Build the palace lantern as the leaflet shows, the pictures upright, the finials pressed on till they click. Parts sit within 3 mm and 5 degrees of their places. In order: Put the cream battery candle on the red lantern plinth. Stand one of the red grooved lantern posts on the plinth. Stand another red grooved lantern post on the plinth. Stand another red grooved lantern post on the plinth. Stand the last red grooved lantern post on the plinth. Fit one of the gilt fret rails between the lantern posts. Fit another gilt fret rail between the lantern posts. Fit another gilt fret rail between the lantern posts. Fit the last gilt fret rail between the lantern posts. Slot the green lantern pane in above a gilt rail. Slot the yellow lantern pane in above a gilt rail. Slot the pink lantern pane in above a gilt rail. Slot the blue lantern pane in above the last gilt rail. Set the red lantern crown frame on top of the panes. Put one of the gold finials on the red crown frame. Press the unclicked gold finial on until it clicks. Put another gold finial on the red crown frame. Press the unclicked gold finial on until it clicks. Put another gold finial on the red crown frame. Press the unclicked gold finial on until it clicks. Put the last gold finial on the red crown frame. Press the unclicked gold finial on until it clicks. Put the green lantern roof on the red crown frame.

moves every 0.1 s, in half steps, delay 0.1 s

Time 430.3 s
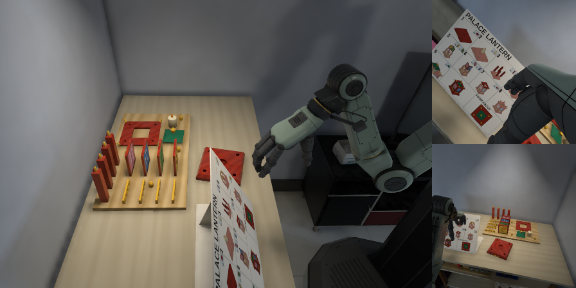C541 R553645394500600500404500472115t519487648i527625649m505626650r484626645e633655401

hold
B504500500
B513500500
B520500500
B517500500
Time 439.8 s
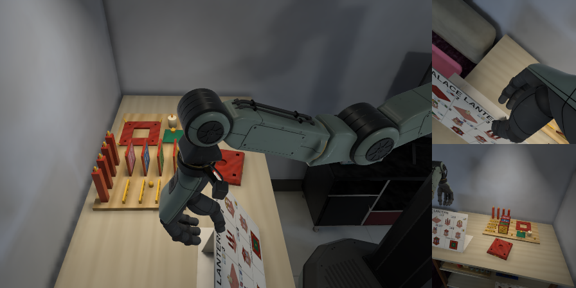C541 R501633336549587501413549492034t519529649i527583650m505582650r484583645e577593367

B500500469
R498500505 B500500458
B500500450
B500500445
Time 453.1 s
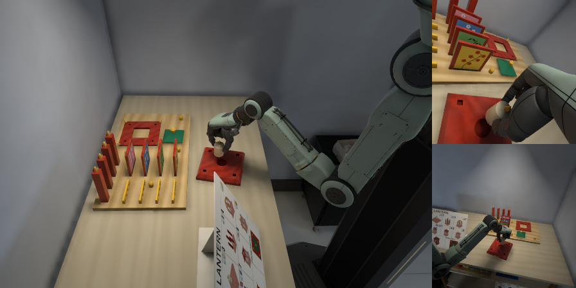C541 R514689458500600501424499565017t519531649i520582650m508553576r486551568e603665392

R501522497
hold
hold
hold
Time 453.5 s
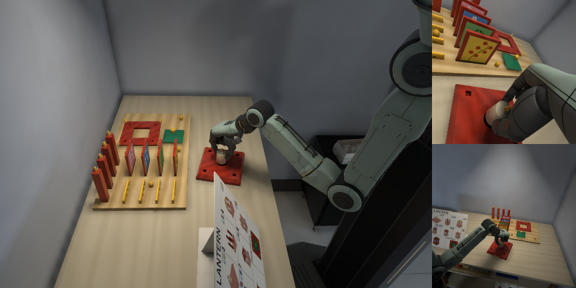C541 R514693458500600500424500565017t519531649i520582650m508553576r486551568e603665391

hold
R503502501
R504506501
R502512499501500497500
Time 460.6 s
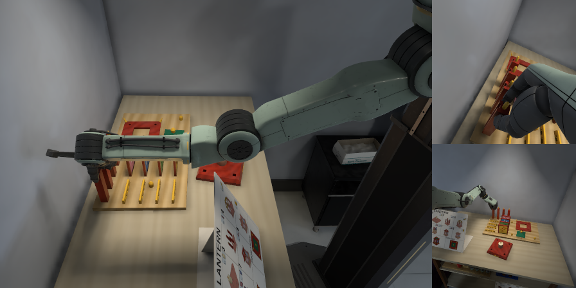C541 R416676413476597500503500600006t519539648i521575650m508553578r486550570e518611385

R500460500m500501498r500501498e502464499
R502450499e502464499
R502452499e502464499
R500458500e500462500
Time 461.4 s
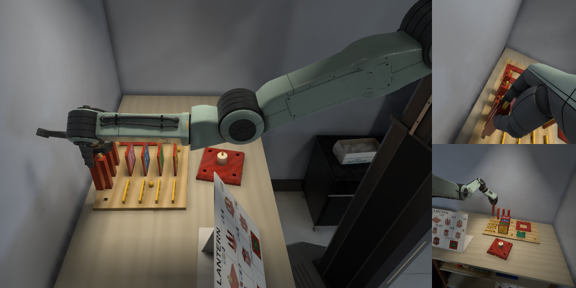C541 R415658413476597500503500600007t519539648i522575650m508554576r486551568e518594385

R502476499e500464500
Re500476500
hold
hold
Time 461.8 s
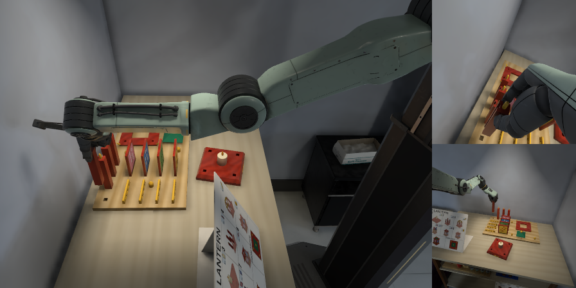C541 R416654413476597500503500600007t519539648i522575650m508554576r486551568e518589385

R498498501
hold
R507498502
R524498506
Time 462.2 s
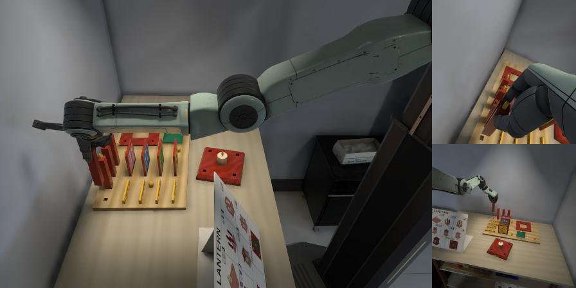C541 R416654413476597500503500600007t519539648i522575650m508554576r486551568e519590385

R538502510502502499500
R546502511
R554502514500502500500t502513496r500501499
R561502516500504500500
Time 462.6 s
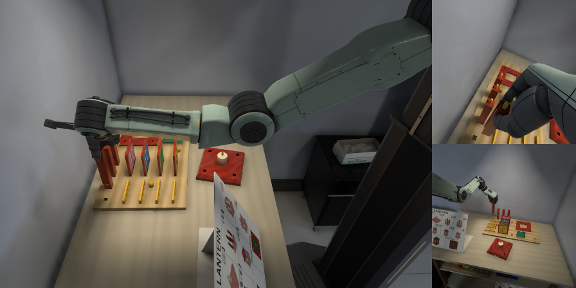C541 R426654416476597501505500600006t519539648i522575650m508554576r486551568e529605386

R568502518500504500500
R578504521500504500500
R585504524500506500500
R594504525
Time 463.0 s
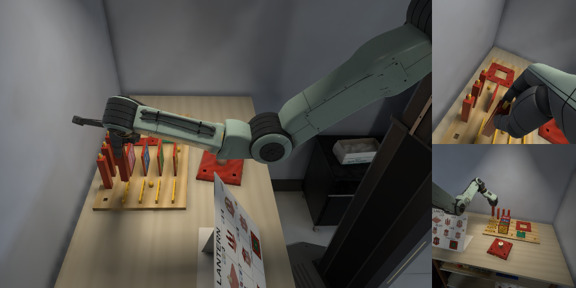C541 R441655419475597502507500600006t520539648i522576650m508554576r486552567e543620388

R601504527501506497500
R606506527501506497500
R606504527499506498500
R606504527499506498500
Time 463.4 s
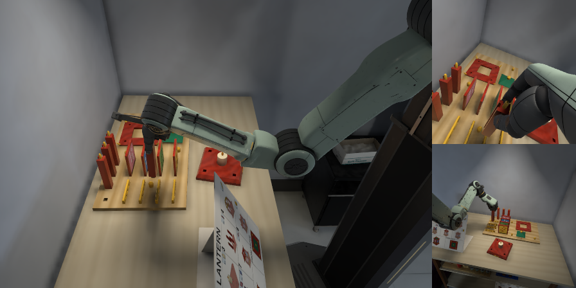C541 R463655425475597503511500599006t520539648i522576650m508554576r486552567e561632390

R606504529501506497500
R606506529501506497500
R606506527499506498500
R606506527500508500500
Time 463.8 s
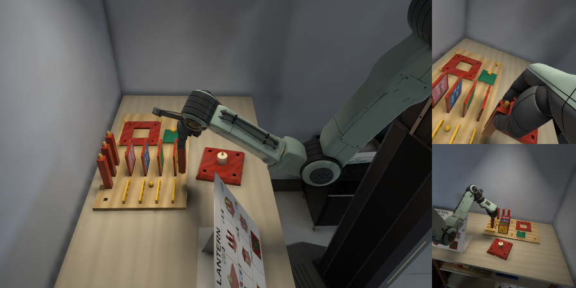C541 R487656431475597504515500599006t520539648i522576650m508554576r486552567e580639391

R606506529
R606508527501506497500
R604512528501508497500t503512497i501487496
R597524526
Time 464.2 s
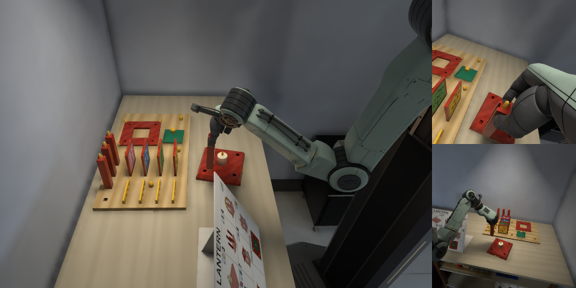C541 R513658438475597505520500598006t520539648i521575650m508554576r486552567e600643389

R585536522499504498500
R556540514500504500500
R524540506
R505528502
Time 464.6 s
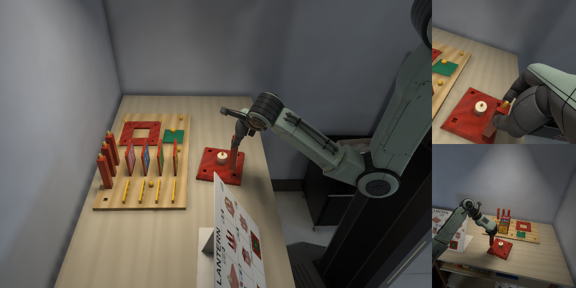C541 R526665441475597505522501597007t521539649i521575650m508554576r486552567e615643386

hold
hold
hold
R503500497503494497500t500512496
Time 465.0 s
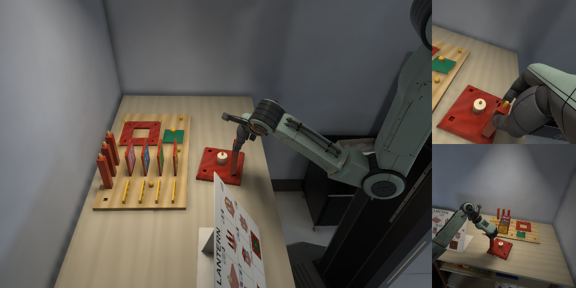C541 R527668442475597505522500597007t521539649i521575650m508554576r486552567e615643385

R504502494506490494500
R501504496505492496500
R499506498
R502506499
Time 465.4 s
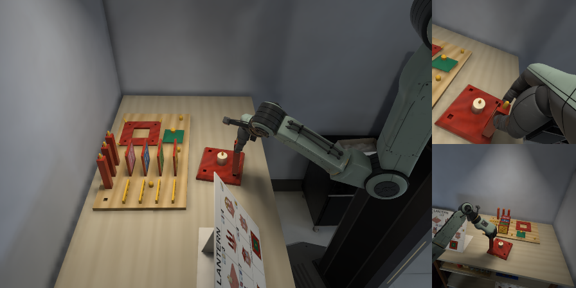C541 R527668441478597507517497598007t520539648i521575650m508554576r486552567e617643385

R502508499
R500510500
R500512500
R500514500
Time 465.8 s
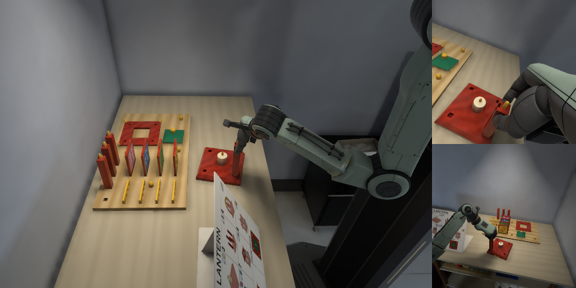C541 R527670441477597507517497598006t520539648i521575650m508554576r486552567e618643385

R502518499
hold
R500508500
hold
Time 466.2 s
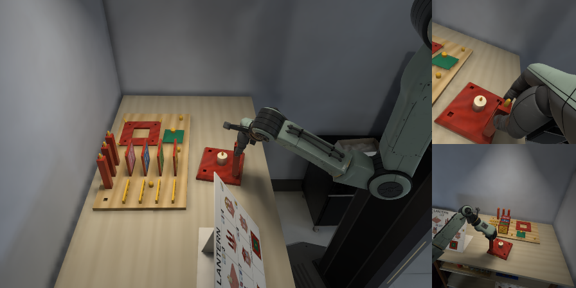C541 R527672441477597507517496598006t520539648i521575650m508554576r486552567e619643385

hold
R500498500
R500492500
hold
R500496500
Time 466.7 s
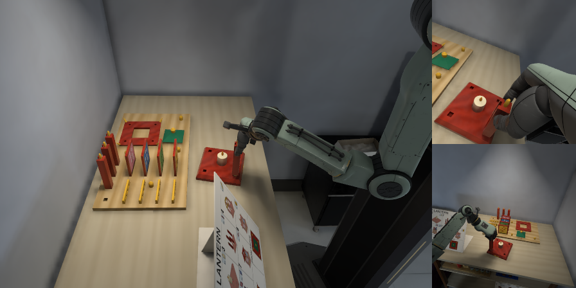C541 R527671441478597507517497598006t520539648i521575650m508554576r486552567e618643385

hold
hold
R498500501500504500500
R496498501500506500500
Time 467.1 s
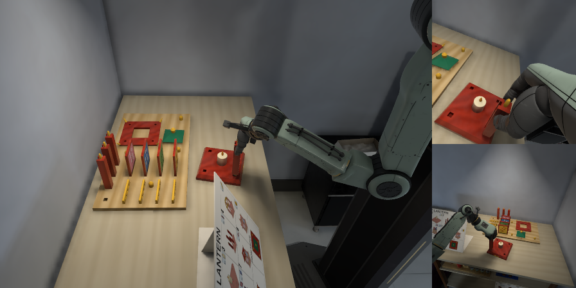C541 R527671441478597507518497598006t520539648i521575650m508554576r486552567e618643385

R496498501
hold
hold
R500500500
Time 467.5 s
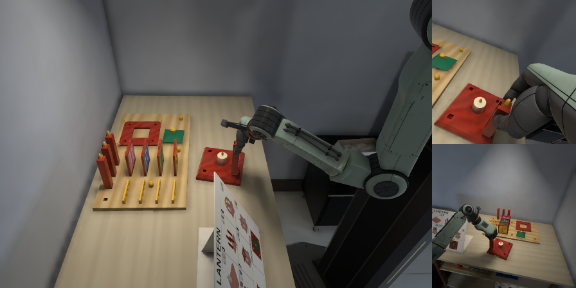C541 R527671441478597508520497598006t520539648i521575650m508554576r486552567e617643385

R501502502500502500500
R501506502
R500508500
R500508500
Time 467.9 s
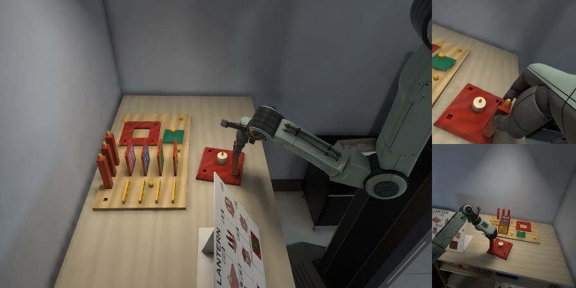C541 R527672441478597508521497598006t520539648i521575650m508554576r486552567e617643385

R500506500
R502506499
R501506497
R501508497
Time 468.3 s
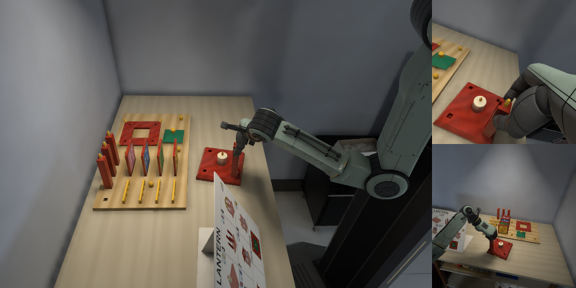C541 R527673441478597508521497598006t520539648i521575650m508554576r486552567e617643385

R502508499
R500506500
hold
hold
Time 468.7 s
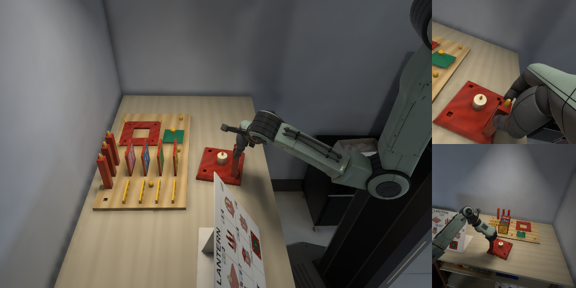C541 R527675441478597508521497598006t520539648i521575650m508554576r486552567e618643385

R500502500t500509498i502490497
Rt500503499i501497499
Rt500499500i500501500
R500504500
Ri499501500
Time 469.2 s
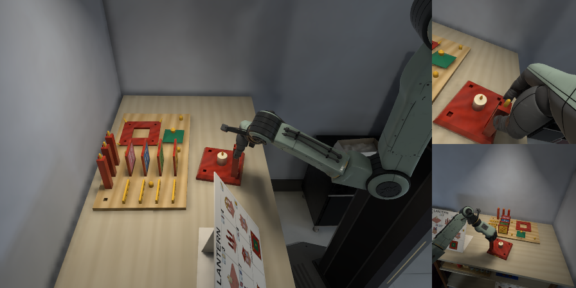C541 R527675441478597508521497598009t520537648i521576650m508554576r486552567e618643385

R500496500t500499500
R500474500t500497500i499503500
R498450501t500492500i499507500m500499503r500498503
R491426499500496500500t500489500i499510500m500497505r500497507
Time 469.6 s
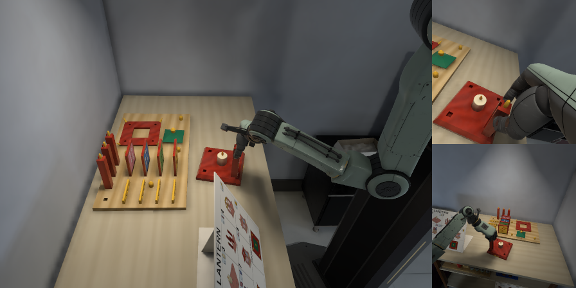C541 R527671441478597508521497598012t519535648i520579650m508554576r486552567e616643385

R478412499499490498500m500498509r500497508
R454426502499480496500m500500507r500498507
R431446504499470496500m500501507r500500505
R420466503499466496500r500500504
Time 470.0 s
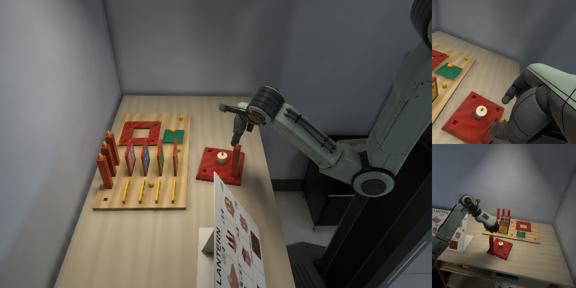C541 R517653441479598504505497600026t519525648i520588650m508552586r486548577e603643389

R416478503501464496500
R416482503501462496500m499501501
R418484502501462496500
R418484502501462497500
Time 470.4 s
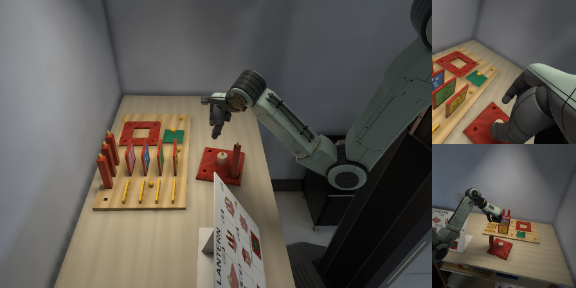C541 R501649442482598499480498598026t519525648i520588650m508552589r486548580e588641393

R416484503501464497500m500500501
R416484503501464497500
R415484501501462497500
R417484500503462497500
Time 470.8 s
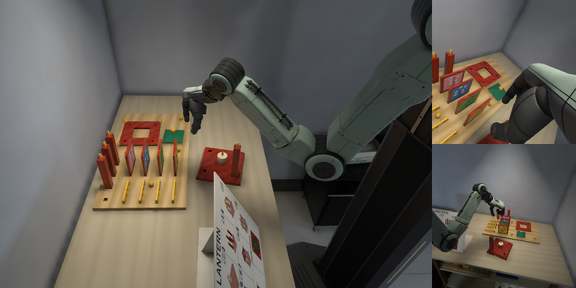C541 R480645442488599495450498586026t519524648i520588650m508552589r486548580e574637399

R417484500504464499500
R417486500502464499500
R415486501501462497500
R416484503504462499500
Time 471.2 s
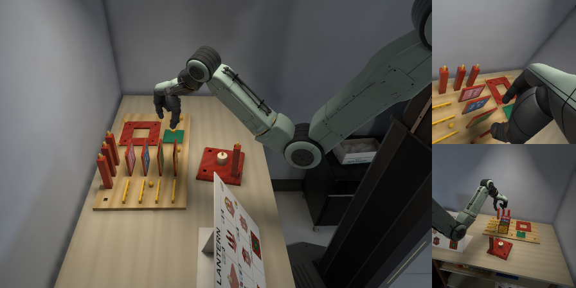C541 R464643442492600494430498571026t519524648i520588650m508552589r486548580e560630404

R417484500504464499500
R417484500504464499500
R417484500504462501500
R417486500503464501500
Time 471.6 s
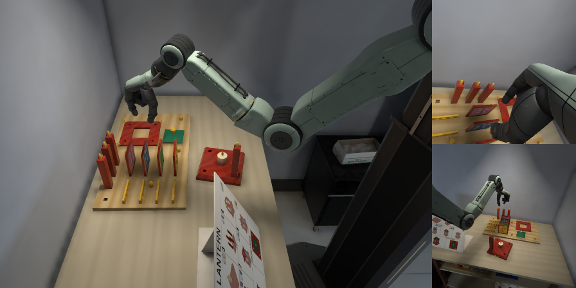C541 R445639442497600496412499548026t519524648i520588650m508552590r486548580e546619410

R417486500503464501500
R419486500504464501500
R423488500504466501500
R434496499503470503500
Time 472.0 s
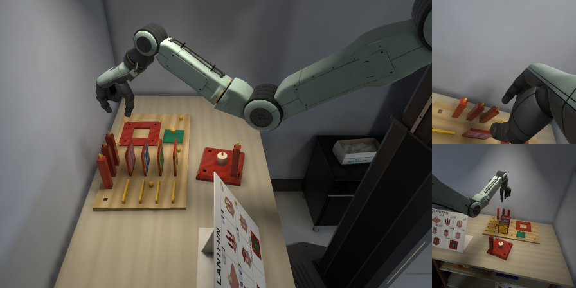C541 R425635443499600498402500518026t519524648i520588650m508552590r486548580e533604415

R442506500503474503500
R457520499503482501500
R477534500501490502500
R491536499
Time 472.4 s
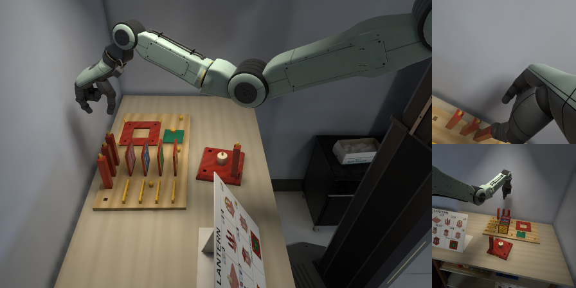C541 R415638443500600500400500503026t519524648i520588650m508552590r486548580e526594418

hold
hold
hold
R502506499
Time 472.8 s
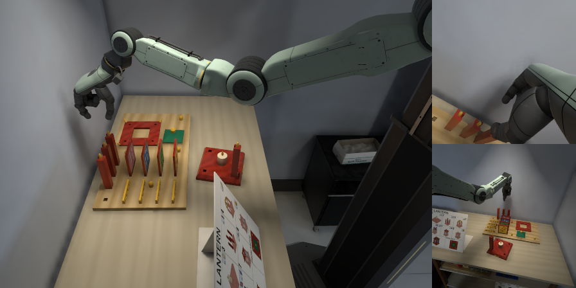C541 R415641443499600500400499503026t519524648i520588650m508552590r486548580e526594418

R500518500e502520499
R500532500e500536500
R500544500e500544500
R498552501e502544499
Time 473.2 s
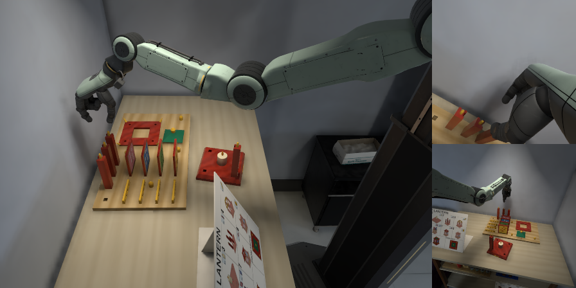C541 R415648443499600500400499503026t519524648i520588650m508552590r486548580e526601418

R500554500e502544499
R500542500e502542499
R500538500e500542500
R499532498e500542500
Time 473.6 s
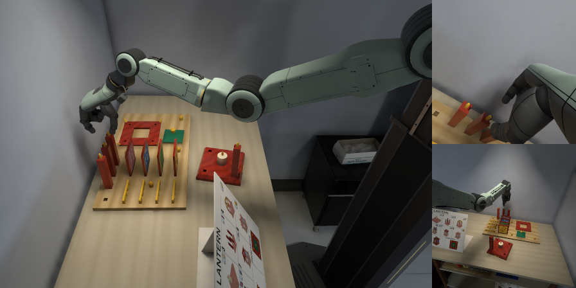C541 R415658443499600500400499503026t519524648i520588650m508552590r486548580e526610418

R499520498e500534500
R500506500e500514500
hold
hold
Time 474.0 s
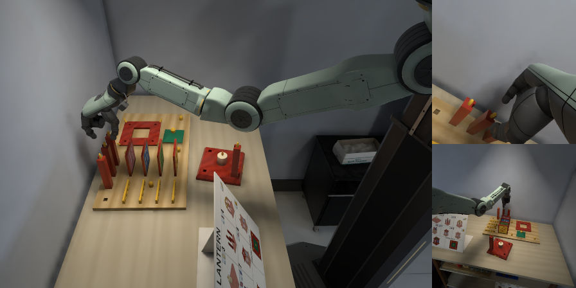C541 R415661443499600500400499503026t519524648i520588650m508552590r486548580e526615418

hold
hold
R497524497t500502500i500497500
R497546497502500499500t500504500i500496500
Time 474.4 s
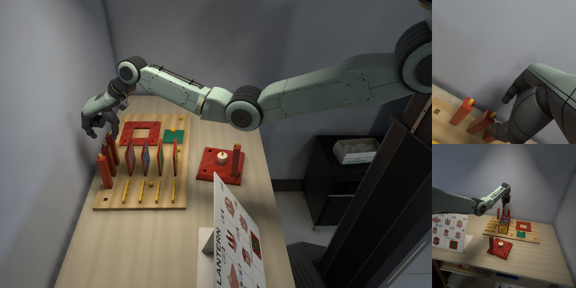C541 R415662443499600500400499503026t519525648i520588650m508552590r486548580e526615417

R497554497i500496500
R497550499501500502500t500503500i500496500
R500538500t500503500i500495500
R502524499t500503500
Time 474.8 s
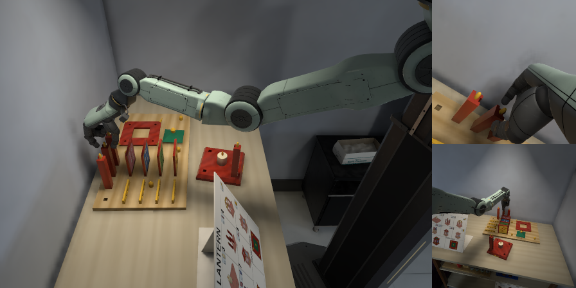C541 R414674442499600500400499503019t520529648i520583650m508552590r486548580e526615417

R502510499t500503500i501495500
Rt500503500i501495500
R500500500t500503500i501495500
Rt500503500i500495500
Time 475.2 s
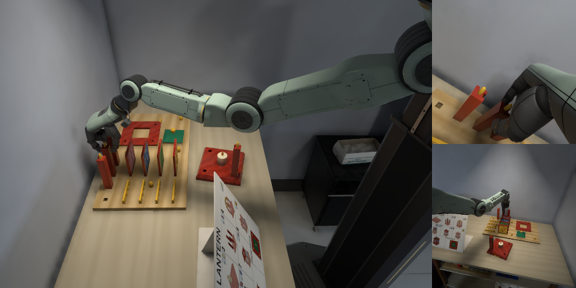C541 R414676442498600500400498503013t520532648i521577650m508552590r486548580e526615417

Rt500503500i500495500
Rt500504500i500495500
Rt500501500i500498500
Rt500506499i501493498m500500498r500500498
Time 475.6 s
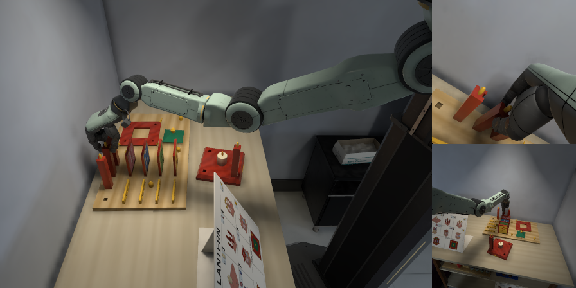C541 R414676442498600500400498503010t520534649i521573651m508552590r486548580e526615417

R500502500t501512497i502488496m500499496r500500496
Rt501514496i502487495
Rt501515496i502486496m500500496r500500496
Rm500500496r500500497
Rm500500496r500500497
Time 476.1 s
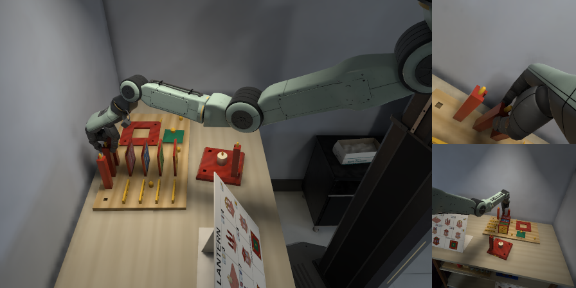C541 R414676442498600500400498503007t520536648i521572650m508552585r486548575e526615417

Rm500500496r500501497
hold
Rm500500496r500501497
hold
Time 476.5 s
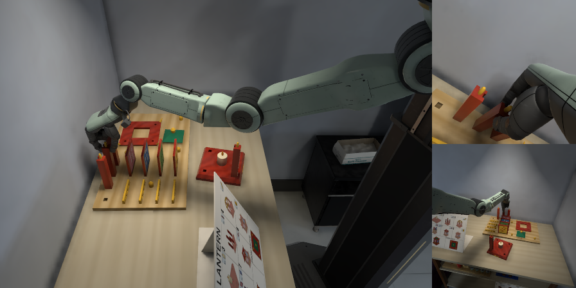C541 R414676442498600500400498503007t519535648i521572650m508552580r486549571e526615417

Rm500501497r500501497
R500494500e498490501
R500484500e498478501
R500468500m500501499r500501499e498466501
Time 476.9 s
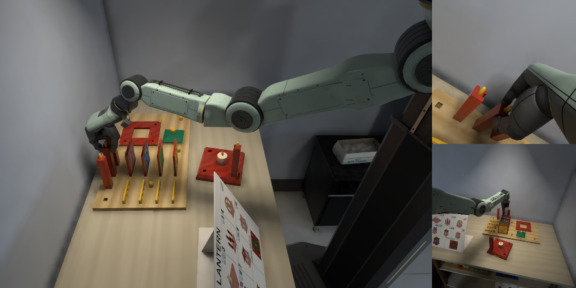C541 R414675442498600500400498503008t519535648i521572650m508553577r486550568e526613417

R500458500e500460500
R500448500e500458500
R500448500e500460500
R500454500e500460500
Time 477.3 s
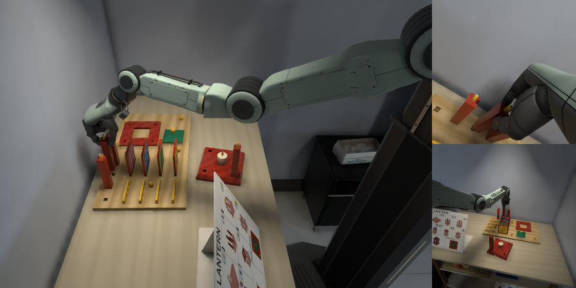C541 R414665442498600500400498503008t519535648i521572650m508554576r486551567e526604417

R502460499e500460500
R502460499e500458500
R499456498e500456500
R499456498e498458501
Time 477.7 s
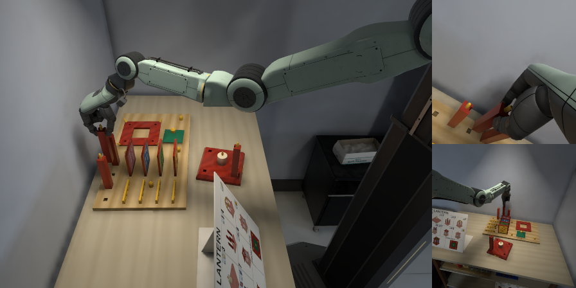C541 R414655442498600500400498503008t519535648i521572650m508554576r486551567e526595417

R500460500e500460500
R500462500e500460500
R500460500e500460500
R500460500e500460500
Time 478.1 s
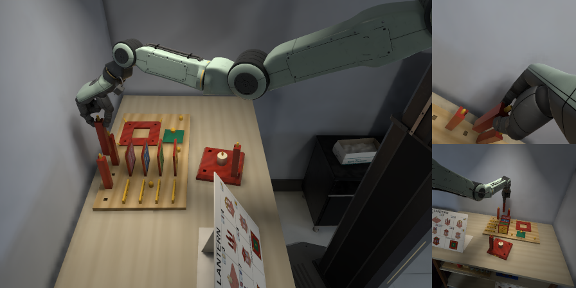C541 R414646442498600500400498503008t519535648i521572650m508554576r486551567e526586417

R502462499e500460500
R502462499e500458500
R500468500e500456500
R500480500e498468501
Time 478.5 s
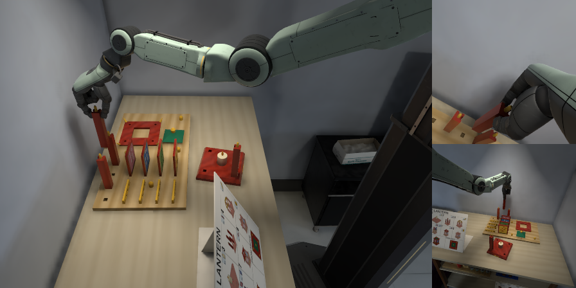C541 R414638442498600500400498503008t519535648i521572650m508554576r486551567e526576417

hold
R500498500
hold
hold
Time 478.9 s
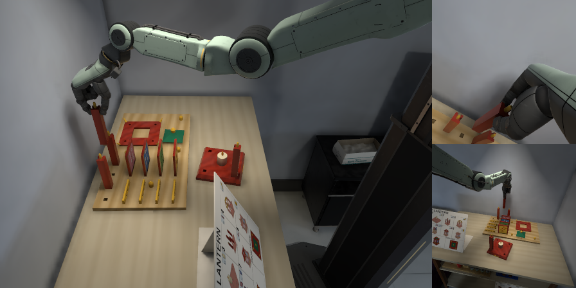C541 R414636442498600500400498503008t519535648i521572650m508554576r486551567e526575417

hold
R515496501500508500500
R530496502500518500500t502515496
R545500501500526500500
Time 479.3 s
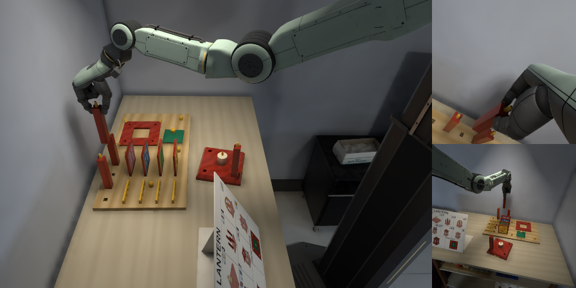C541 R417636443498600500400498509008t519535648i521572650m508554576r486551567e530581415

R551502500500532500500
R558506502499534498500
R561508503499536498500
R561510503499538498500
